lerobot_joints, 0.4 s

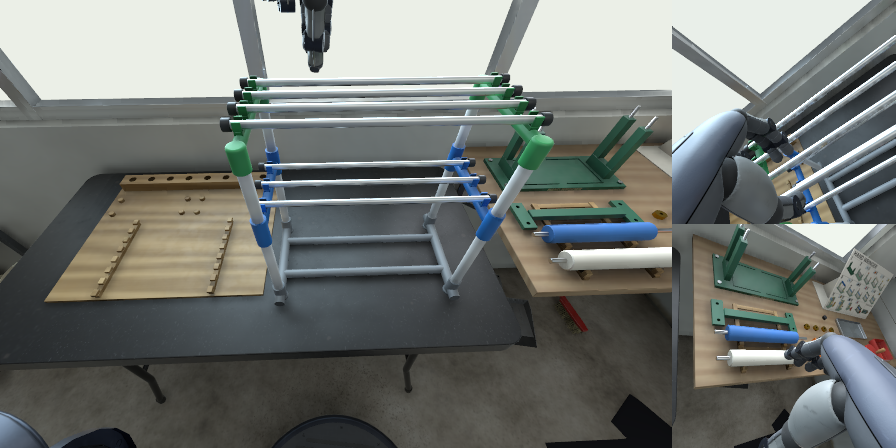R joints 98 97 -67 130 -103 96 -124, 380 -439 343, 0 0 -100, 88 -48 0, 96, tips 15 -12 123, 21 106 124, 4 106 125, -13 107 122, -28 104 102. L joints 133 25 -86 98 95 -102 79, 460 62 511, 0 2 -100, -99 -14 0, 40, tips 15 -20 124, 24 -74 125, 6 -74 125, -10 -40 66, -21 -39 60. Torso joints 641. Base. Head 6 49. Camera 128 8 610, 66 6 -75, 10 -100 0
{"right_j1.pos": 98.0, "right_j2.pos": 97.3, "right_j3.pos": -67.0, "right_j4.pos": 129.6, "right_j5.pos": -103.0, "right_j6.pos": 95.5, "right_j7.pos": -123.5, "right_grip.pos": 100, "right_thumb_x.pos": 14.9, "right_thumb_y.pos": -12.0, "right_thumb_z.pos": 123.1, "right_index_x.pos": 21.1, "right_index_y.pos": 105.6, "right_index_z.pos": 124.2, "right_middle_x.pos": 4.0, "right_middle_y.pos": 106.3, "right_middle_z.pos": 125.3, "right_ring_x.pos": -12.5, "right_ring_y.pos": 106.7, "right_ring_z.pos": 121.6, "right_little_x.pos": -28.1, "right_little_y.pos": 104.4, "right_little_z.pos": 102.2, "left_j1.pos": 133.5, "left_j2.pos": 25.3, "left_j3.pos": -85.7, "left_j4.pos": 98.4, "left_j5.pos": 95.4, "left_j6.pos": -101.6, "left_j7.pos": 79.1, "left_grip.pos": 41, "left_thumb_x.pos": 14.6, "left_thumb_y.pos": -19.6, "left_thumb_z.pos": 124.0, "left_index_x.pos": 23.7, "left_index_y.pos": -74.1, "left_index_z.pos": 125.0, "left_middle_x.pos": 6.4, "left_middle_y.pos": -74.3, "left_middle_z.pos": 125.5, "left_ring_x.pos": -9.7, "left_ring_y.pos": -39.9, "left_ring_z.pos": 65.8, "left_little_x.pos": -21.4, "left_little_y.pos": -38.8, "left_little_z.pos": 59.5, "t1.pos": 641.3, "forward.pos": 0.0, "left.pos": 0.0, "turn_left.pos": 0.0, "pan.pos": 5.6, "tilt.pos": 48.8}

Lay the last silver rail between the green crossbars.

{"right_j1.pos": 97.9, "right_j2.pos": 97.2, "right_j3.pos": -67.1, "right_j4.pos": 129.6, "right_j5.pos": -103.1, "right_j6.pos": 95.5, "right_j7.pos": -123.4, "right_grip.pos": 100, "right_thumb_x.pos": 14.9, "right_thumb_y.pos": -12.0, "right_thumb_z.pos": 123.1, "right_index_x.pos": 21.1, "right_index_y.pos": 105.6, "right_index_z.pos": 124.3, "right_middle_x.pos": 3.9, "right_middle_y.pos": 106.3, "right_middle_z.pos": 125.3, "right_ring_x.pos": -12.6, "right_ring_y.pos": 106.7, "right_ring_z.pos": 121.6, "right_little_x.pos": -28.2, "right_little_y.pos": 104.3, "right_little_z.pos": 102.2, "left_j1.pos": 138.9, "left_j2.pos": 42.2, "left_j3.pos": -87.3, "left_j4.pos": 106.6, "left_j5.pos": 99.5, "left_j6.pos": -103.1, "left_j7.pos": 70.7, "left_grip.pos": 41, "left_thumb_x.pos": 14.7, "left_thumb_y.pos": -19.7, "left_thumb_z.pos": 124.0, "left_index_x.pos": 23.6, "left_index_y.pos": -73.4, "left_index_z.pos": 125.0, "left_middle_x.pos": 6.5, "left_middle_y.pos": -74.2, "left_middle_z.pos": 125.5, "left_ring_x.pos": -9.7, "left_ring_y.pos": -40.1, "left_ring_z.pos": 65.1, "left_little_x.pos": -21.2, "left_little_y.pos": -38.7, "left_little_z.pos": 59.2, "t1.pos": 642.0, "forward.pos": 0.0, "left.pos": 0.0, "turn_left.pos": 0.0, "pan.pos": 5.7, "tilt.pos": 48.7}
